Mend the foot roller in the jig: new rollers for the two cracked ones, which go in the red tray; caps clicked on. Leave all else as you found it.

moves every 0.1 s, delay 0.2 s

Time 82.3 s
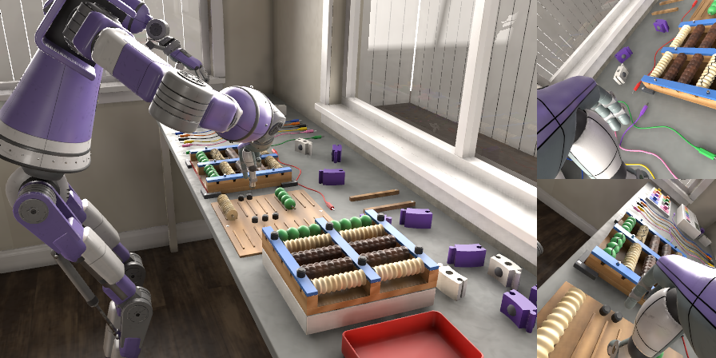C523 R485635565500600502468498595022t515522624i515575625m507543574r490541566e463564483 L432607686500600500402500520061t515491624i521415625m504415625r488415622e344523693

R492500538t500499500i500499500
R492501538500500501500t500507499i500492499m500500499r500500499
R492503535499500501500t500502500i500499500m500500501r500501500e514508527
R494508527t500503500i500498500m499500500
R497512516t500498501i500502501m500500501r500500501
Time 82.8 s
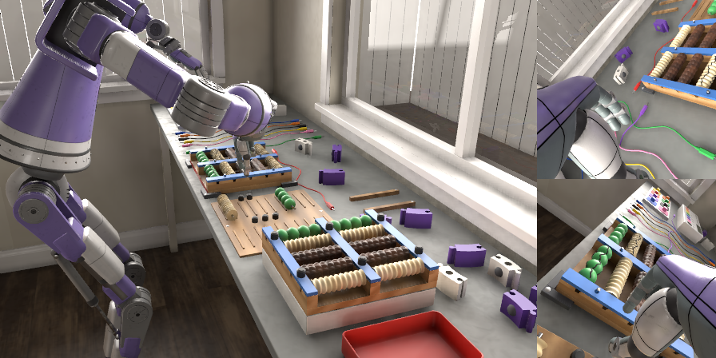C523 R481636584500600501468499595015t515525624i515568625m507543573r490540565e469570496 L432607686500600500402500520061t515491624i521415625m504415625r488415622e344523693

R498515508t500499500
R499515504
R500512502
R500510500
R500506500
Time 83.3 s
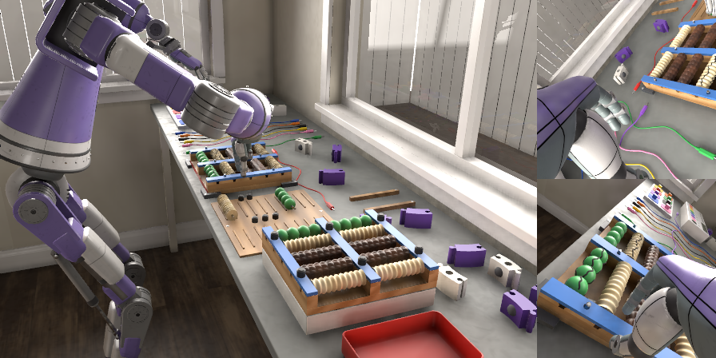C523 R479642591499600500468500595017t515525624i515570626m507543574r490540566e470573501 L432607686500600500402500520061t515491624i521415625m504415625r488415622e344523693

hold
R500500500
hold
Rt500502500i500496499
Rt500504500i500494500
Rt500504500
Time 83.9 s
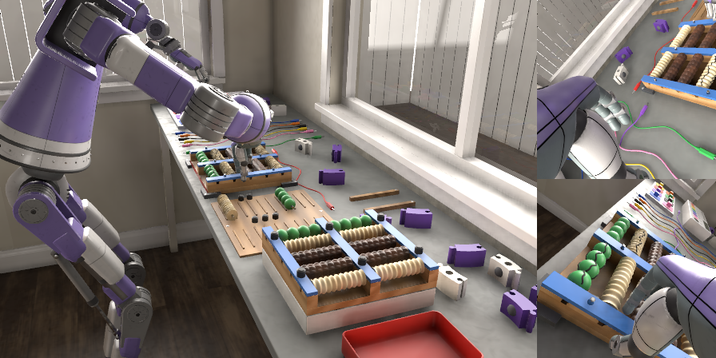C523 R479644591500600500468500595016t515525624i515569626m507543574r490540566e470574501 L432607686500600500402500520061t515491624i521415625m504415625r488415622e344523693

Rt500504500i500496500
Rt500504500i500494500
Ri500494500
Rt500504500i500499500
Rt500505498i501493497m500500499r500500499
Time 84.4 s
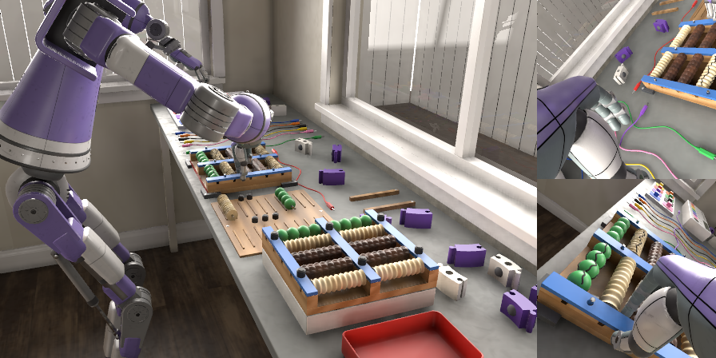C523 R479644591500600500468500595008t515530624i515563626m507543574r490540566e470574501 L432607686500600500402500520061t515491624i521415625m504415625r488415622e344523693

Rt501512496i502486495m500500497r500500497
Rt502517494i504480493
Ri503481493m500500497r500500497
R500496500m500500497r500500497
R500491500t501516495m500500497r500500497
R500488500m500500497r500500497
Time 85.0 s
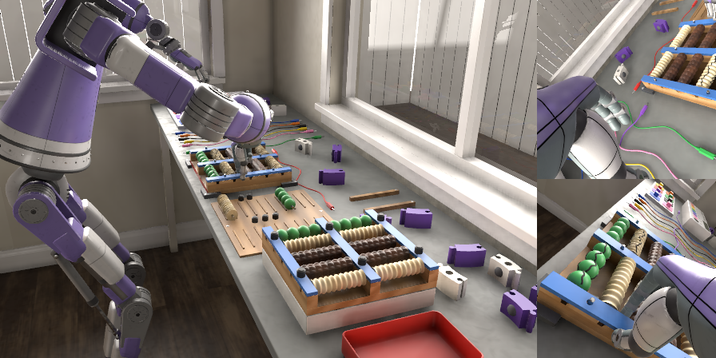C523 R479644591500600500468500595005t516532624i516561625m507544571r490540563e470574501 L432607686500600500402500520061t515491624i521415625m504415625r488415622e344523693

R500487500
R500484500m500500497r500501497
R500480500
R500481500m500500497r500501498
R499485500
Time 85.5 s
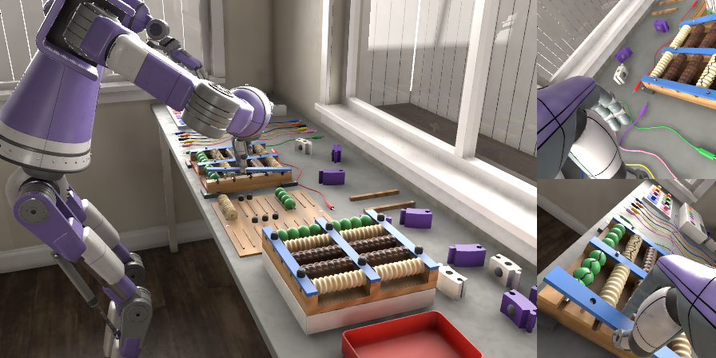C523 R479637591500600500468500595006t515531624i515561625m507544567r490541558e471571500 L432607686500600500402500520061t515491624i521415625m504415625r488415622e344523693

R500492500m500501498r500501499
hold
R500500500
hold
R499500502
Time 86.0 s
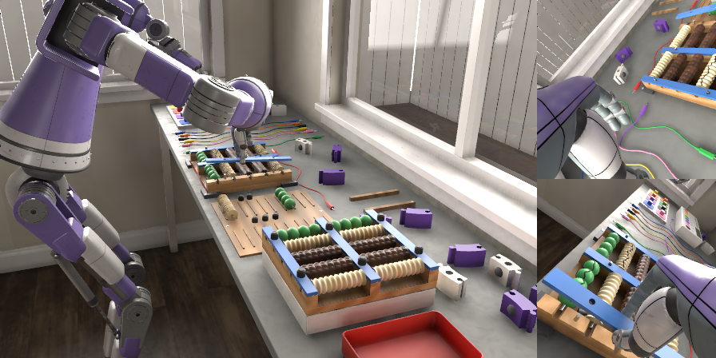C523 R479632591500600500468500595006t515531624i515561625m507545564r490542557e471569499 L432607686500600500402500520061t515491624i521415625m504415625r488415622e344523693

R497500510e505499508
R494500521
R489499534
R486499543
R484500548
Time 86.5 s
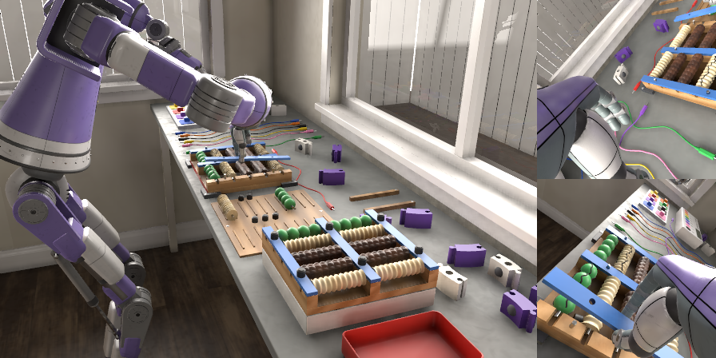C523 R477632596499600500468500595006t515531624i515561625m507545564r490542556e474571505 L432607686500600500402500520061t515491624i521415625m504415625r488415622e343523693

R484500549
R483500550
R485500548e503504545
R485505546500499499500
R487511540
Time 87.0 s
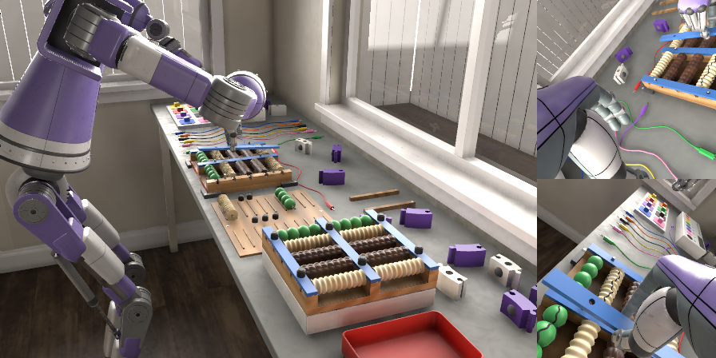C523 R469632621499600500468500595006t515531624i515561625m507545564r490542556e477575528 L432607686500600500402500520061t515491624i521415625m504415625r488415622e343523693

R491517524
R497520510
R500518500
R500513499
hold
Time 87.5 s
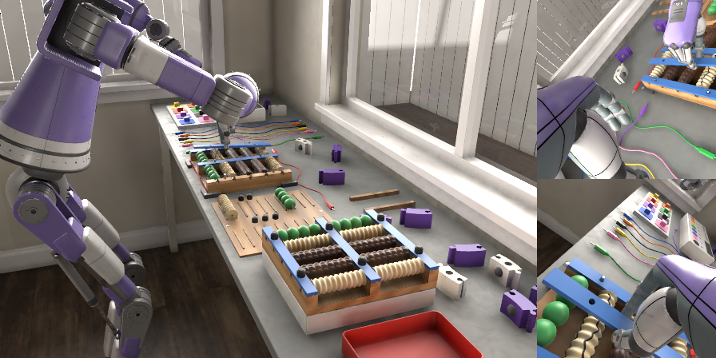C523 R464639634500600499467501595006t515531624i515561625m507545564r490542556e474579540 L432607686500600500402500520061t515491624i521415625m504415625r488415622e344523693

R500502500
hold
hold
R500500500500501500500t501509497i501491497
Rt501500500i500499500
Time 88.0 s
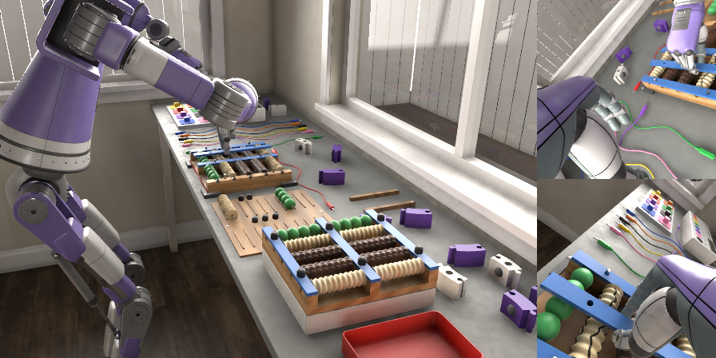C523 R464642634500600500467500595006t515531624i515561625m507545564r490542556e473580540 L432607686500600500402500520061t515491624i521415625m504415625r488415622e344523693

R500500500500501500500t500499500i500501500
Rt500499500i500502500
R500499500t500498500i500502500
R500497500t500498500i500502500
R500491500t500495500i500506500m500500502r500499503
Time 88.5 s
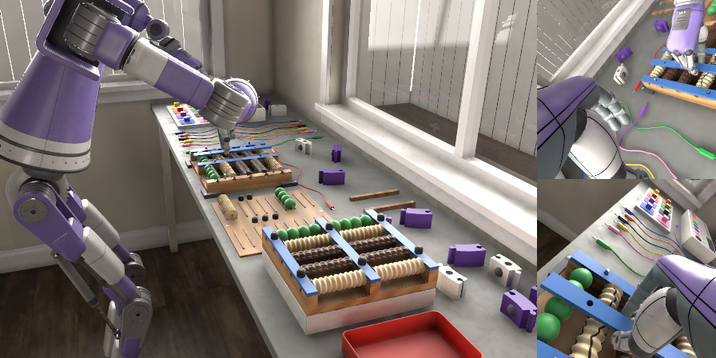C523 R464642634500600500469500595010t515529624i515564626m507545564r490542556e473580540 L432607686500600500402500520061t515491624i521415625m504415625r488415622e344523693

R501485498t500496500m500497504r500499505
R504485487m499499507r500499505
R508489474m499499507r500499506
R512498465500499500500m499501506e504493467
R512506465m500500502r500499503e501495468
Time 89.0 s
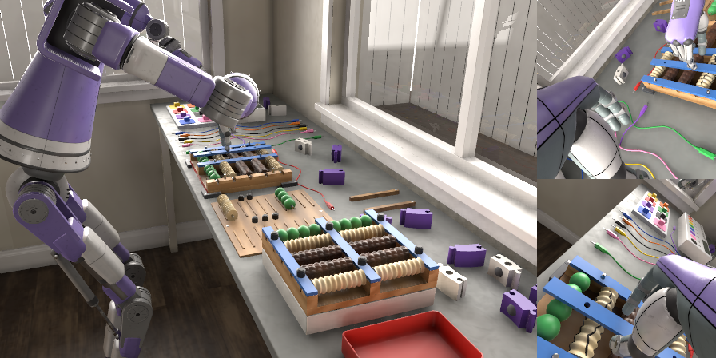C523 R466636629500600500469500595017t515525624i515570626m506543570r490541562e475578534 L432607686500600500402500520061t515491624i521415625m504415625r488415622e344523693

R508514477m500501502r500500502
R502519491
R500518499
R500513501m500500501
R501507500
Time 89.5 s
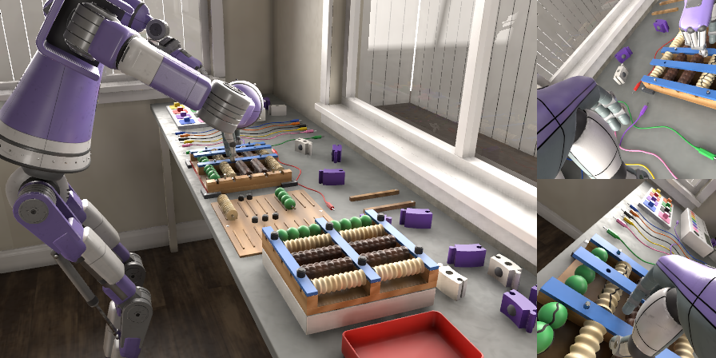C523 R469642620500600500468500595017t515524624i515570626m506544574r490540566e474579526 L432607686500600500402500520061t515491624i521415625m504415625r488415622e344523693

hold
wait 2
Rt500504501i499495500
hold
Rt500504500i500494500
Rt500506500i501494500
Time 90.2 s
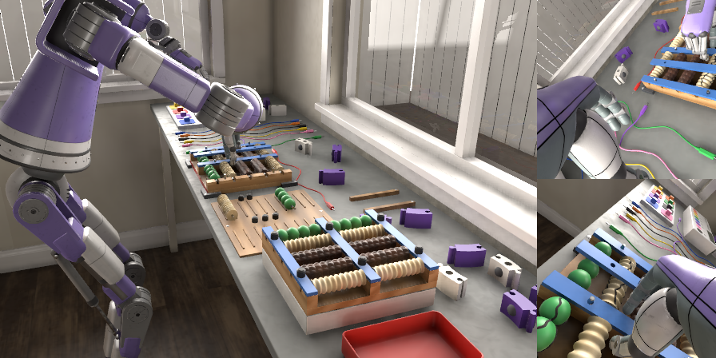C523 R469644620500600500468500595015t515526625i515568626m506543574r490540566e474579526 L432607686500600500402500520061t515491624i521415625m504415625r488415622e344523693

Rt500506500i501494500
Rt500505500i500498500
Rt500504498i500494498
Rt501510496i502487496m500500498r500500498
Rt501517494i503481493m500500497r500500497
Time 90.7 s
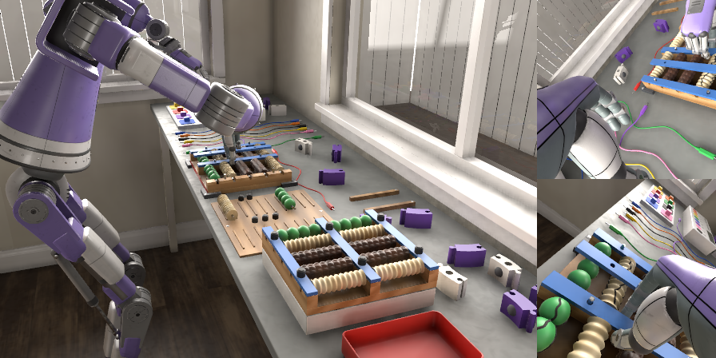C523 R469644620500600500468500595007t515531625i515563626m506544574r490540566e474579526 L432607686500600500402500520061t515491624i521415625m504415625r488415622e344523693

Rt502518494i504480493m500500497
R500498500m500500497r500500497
R500494500m500500497r500500497
R500490500m500500497
R500488500m500500497r500500497
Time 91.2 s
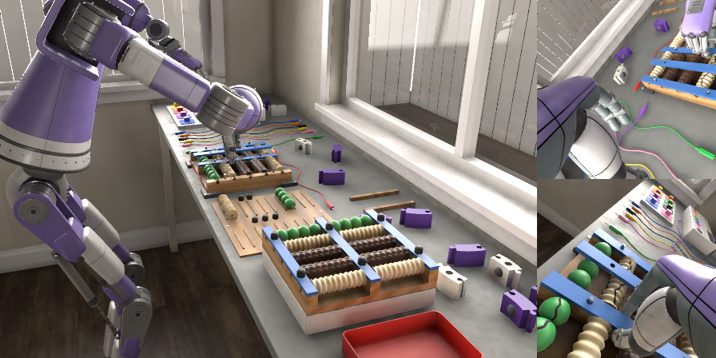C523 R469643620500600500468500595005t516532624i517561626m506544570r490541562e474579526 L432607686500600500402500520061t515491624i521415625m504415625r488415622e344523693

R500485500
R499481500i501481493m500500497r500501497
R499480500
R498483500m500500497r500501498
R499488500
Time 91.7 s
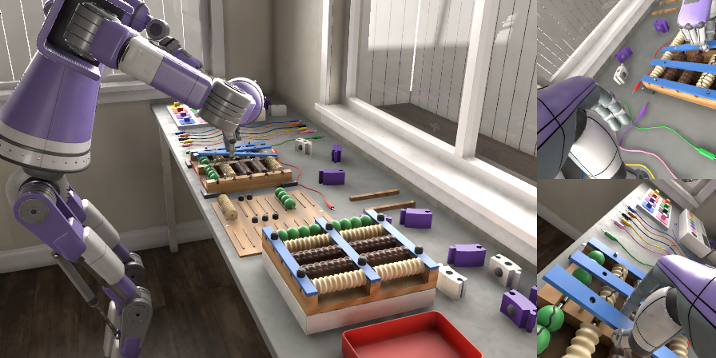C523 R470635620500600500468500595005t514532624i515561626m506544566r490541558e476576525 L432607686500600500402500520061t515491624i521415625m504415625r488415622e344523693

R500494500m500501498r499501499
hold
hold
hold
R504500489
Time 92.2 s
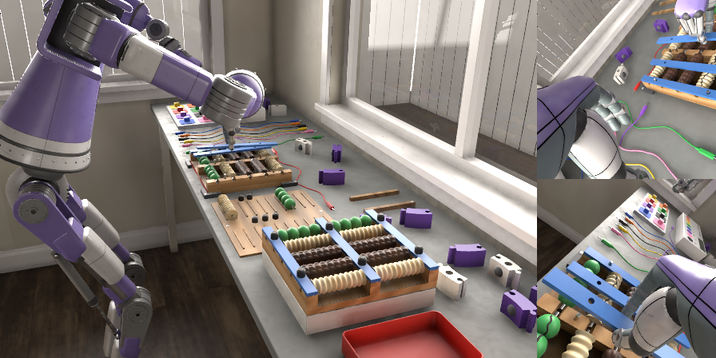C523 R469632620500600500468500595006t515532624i515561626m506545563r489542556e476574524 L432607686500600500402500520061t515491624i521415625m504415625r488415622e344523693

R508500476
R513500461e497492465
R516500452e495489457
R517500449e491488456
R517501447e488489456
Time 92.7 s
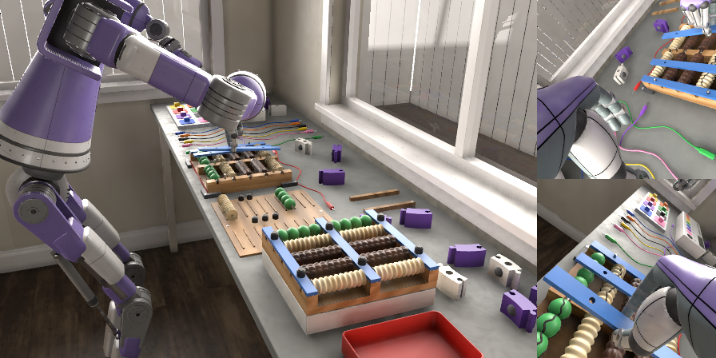C523 R474632606500600500468500595006t515532624i515561626m506545563r489543556e475572512 L432607686500600500402500520061t515491624i521415625m504415625r488415622e344523693

R517500448e486488459
R518501447e484488461
R519499446e483487464
R518501446e482488467
R517500447e482488471
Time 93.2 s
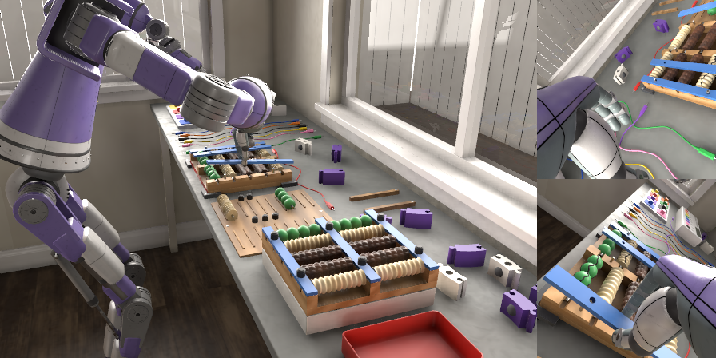C523 R483632582501600500468500595006t515532624i515561626m506545563r489543556e468566491 L432607686500600500402500520061t515491624i521415625m504415625r488415622e343523693

R517500448e483487475
R518500447
R517501448
R517500448
R518501447
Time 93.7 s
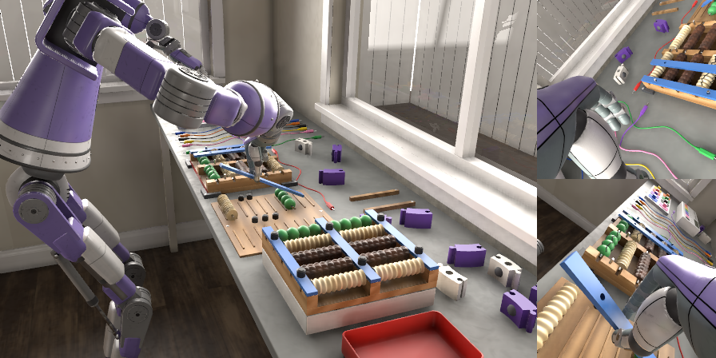C523 R492632554500600500468500595006t515532624i515561626m506545563r489543556e459559477 L432607686500600500402500520061t515491624i521415625m504415625r488415622e344523693

R518501447
R517504450
R512521462
R507538480e506513509
R502543493
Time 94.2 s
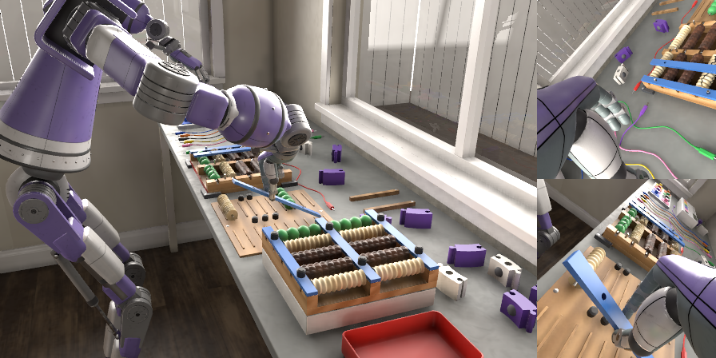C523 R501633528500600501468500595006t515532624i515561626m506545563r489543556e454558472 L432607686500600500402500520061t515491624i521415625m504415625r488415622e344523693

R502536498
R500525500
R502516501
hold
R502502502
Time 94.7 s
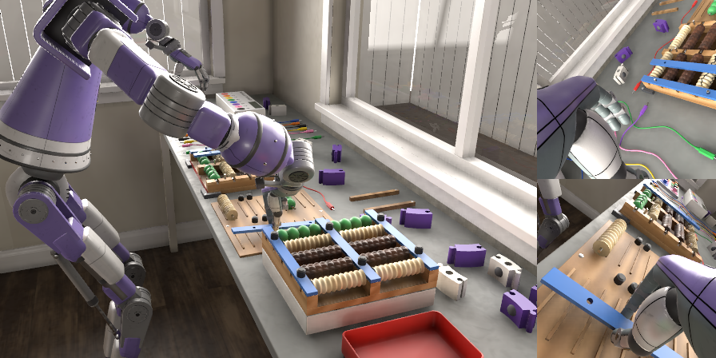C523 R501651524500600500467500595006t516532624i515561626m506545563r489543556e457565477 L432607686500600500402500520061t515491624i521415625m504415625r488415622e344523693

R500501501
hold
Rt501514496i503486495
Rt500505499i501495499
R500501500500501501500t500499500i500501500
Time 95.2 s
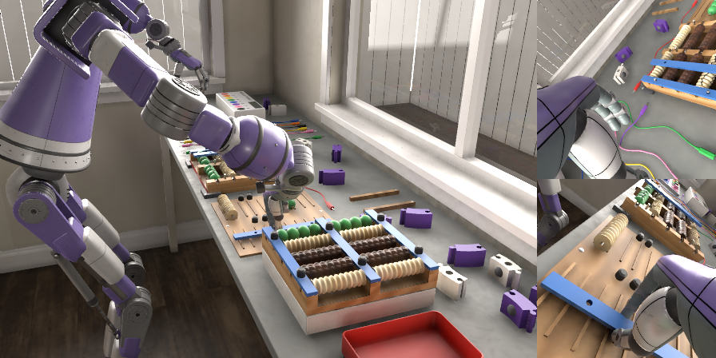C523 R502652525500600500468500595006t516531624i516561626m506545563r489543556e457565478 L432607686500600500402500520061t515491624i521415625m504415625r488415622e344523693

Rt500499500
Rt500499500i499502500
R500500501t500499500i499503500
R500498501t500495500i499507500m500500502r500499501
R500488500t500490500i499512500m500501504r500499505
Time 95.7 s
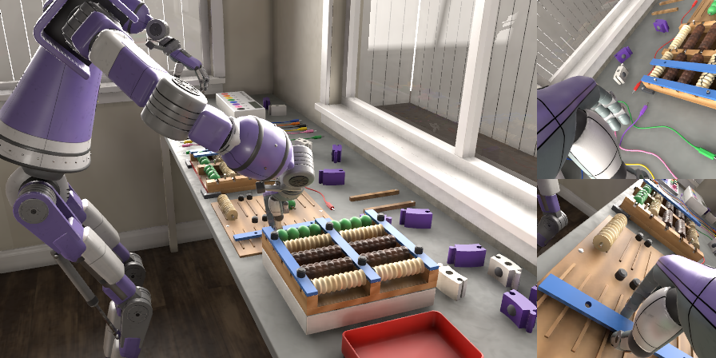C523 R502652525500600500469500595011t515529625i515564626m506545563r489542556e457565478 L432607686500600500402500520061t515491624i521415625m504415625r488415622e344523693

R500477500t500493500i500508500m500500505
R499467502t500497500i500503500m500499507r501499506
R496464507500502500500m500498507r501499505
R492472515501508499500m500499504
R487484522502515499500m500500502r500500502
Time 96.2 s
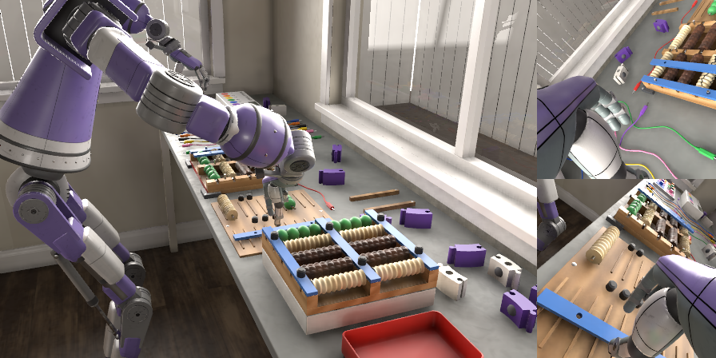C523 R501640526500600500469500595022t515521625i515572626m506544571r490541563e455559473 L432607686500600500402500520061t515491624i521415625m504415625r488415622e344523693

R483493527502519499500m500500501r500500501
R481498531502520499500
R481500532503519499500m500500501
R480500533503520499500
R480500532503520499500
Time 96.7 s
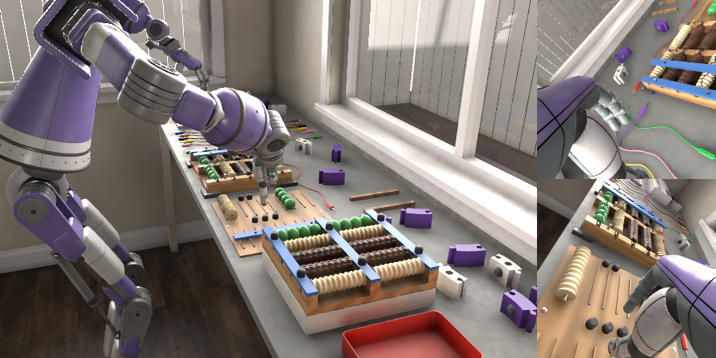C523 R493636540502600502499498600021t515522625i515572626m506543574r490540566e449555468 L432607686500600500402500520061t515491624i521415625m504415625r488415622e344523693

R480500532503519499500e501499500
R481500531503518500500e503503502
R483499530502517500500e501513504
R481500531502518499500e497524505
R482500530502519498500
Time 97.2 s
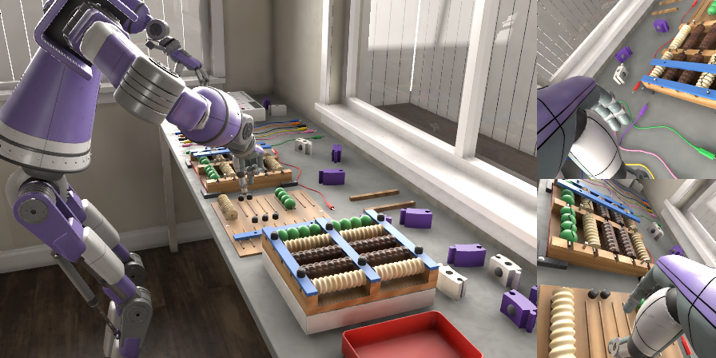C523 R483636556505600505531494595021t515522625i515572626m507543574r490540566e449557468 L432607686500600500402500520061t515491624i521415625m504415625r488415622e344523693

R482500531503520498500
R483499533503521498500
R482500533502520499500
R481500533502520499500
R481500533502520498500
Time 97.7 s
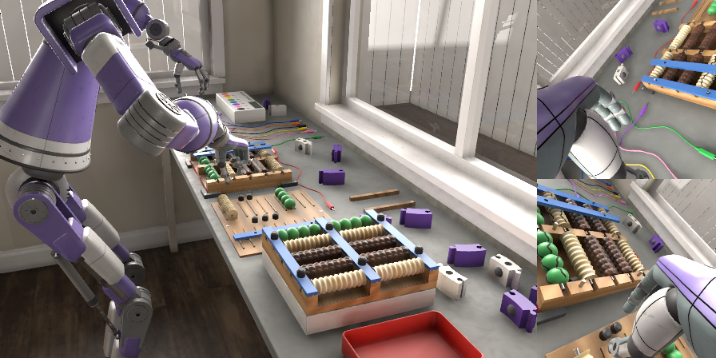C523 R474636572509599507561489579021t515522625i515572626m507543574r490540566e448575475 L432607686500600500402500520061t515491624i521415625m504415625r488415622e344523693

R481500533502520498500e491549541
R480500533502520498500e489547547
R481500533502519498500
R481502532502519499500
R481504532502519499500
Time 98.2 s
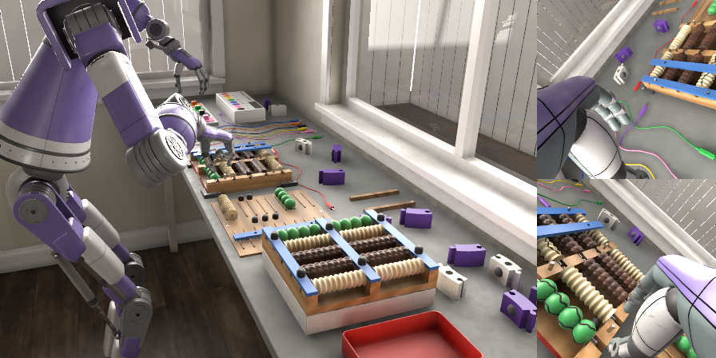C523 R464635588514599507584485552021t515522625i515572626m507543574r490540566e442599496 L432607686500600500402500520061t515491624i521415625m504415625r488415622e344523693

R484508525501515499500
R490512516500510499500
R496511507
R498507502500501500500
R500502500
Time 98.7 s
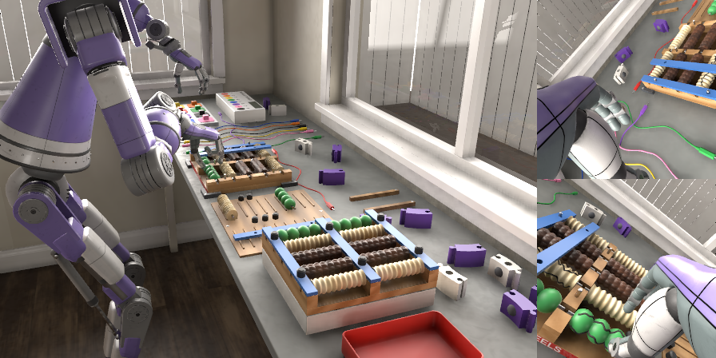C523 R457639599516599505593483532021t515522625i515572626m507543574r490540566e432611514 L432607686500600500402500520061t515491624i521415625m504415625r488415622e344523693

hold
Rt500501500i500498500
R500505500t500506500i500494500e503499499
R500513500
R500517500t500506500i500494500
R499515500t500505500i501494500
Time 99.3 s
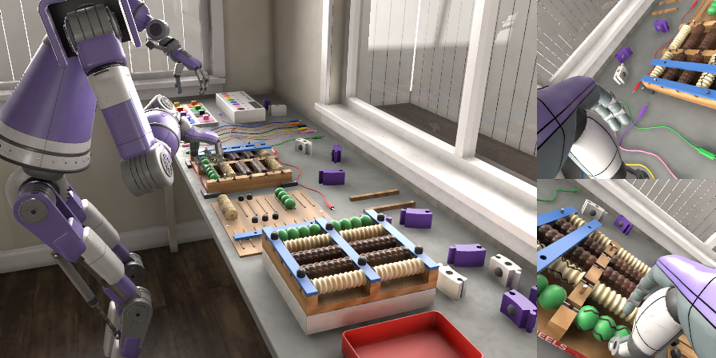C523 R457642599516598505593483532015t515526625i515568626m507543574r490540566e433611514 L432607686500600500402500520061t515491624i521415625m504415625r488415622e344523693

R499509500t500505500i501494500
Rt500505500i501494500
Rt500503499i500495499
Rt500509497i501488496m500500498r500500498
Rt501516494i502482493m500500497r500500497
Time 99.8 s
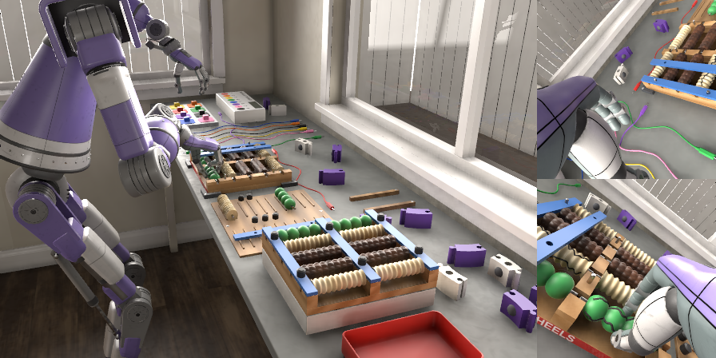C523 R457646599516598506593483532008t515530625i515563626m507543574r490540566e432611513 L432607686500600500402500520061t515491624i521415625m504415625r488415622e343523693

Rt502517494i503482493m500500497
R500494500m500500497r500500497
R500485499i503483494m500500497r500500497
R502471497m500500497
R505460493m500500497r500500497e512495500
R513459481e517490489
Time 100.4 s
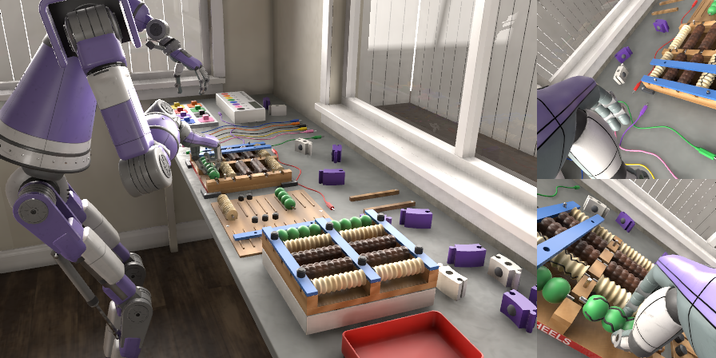C523 R457641599516599506593483532006t515531624i516562625m507544569r490540560e432611513 L432607686500600500402500520061t515491624i521415625m504415625r488415622e344523693

R523467467m500500497r500501497e518483471
R532477460e517478460
R538480461t501516495m500500497e518472458
R536484467m500501498r499501499e516473464
R531487474
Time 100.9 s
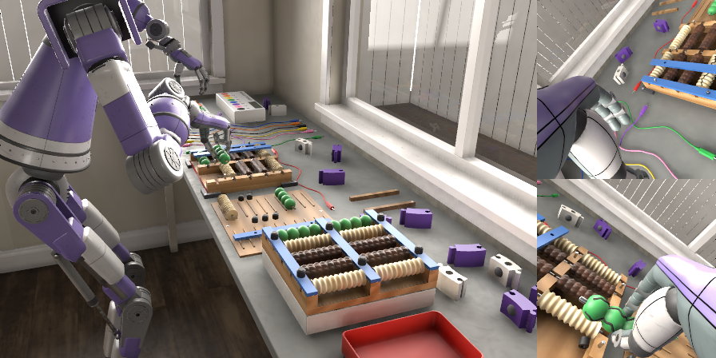C523 R470625584516599506593483532006t515531624i516562625m507544565r490541557e441601500 L432607686500600500402500520061t515491624i521415625m504415625r488415622e344523693

R525490479
R524490480
R522491478
R520492475
R517492473
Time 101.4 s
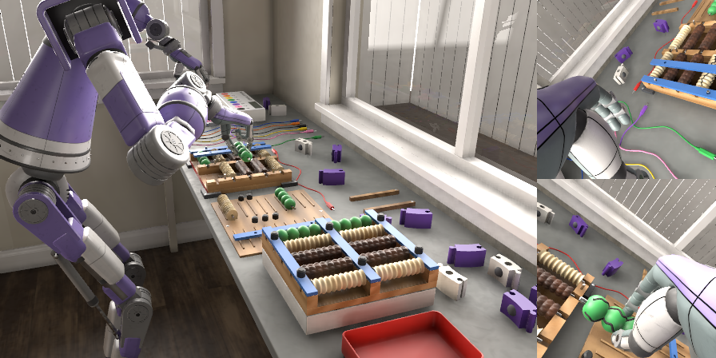C523 R484619572516599506593483532007t515531624i516561625m507545564r489542556e446590487 L432607686500600500402500520061t515491624i521415625m504415625r488415622e343523693

R516492473e499468471
R515493466500503500500
R515495455500507500500
R516498449500510500500
R519499449500510500500
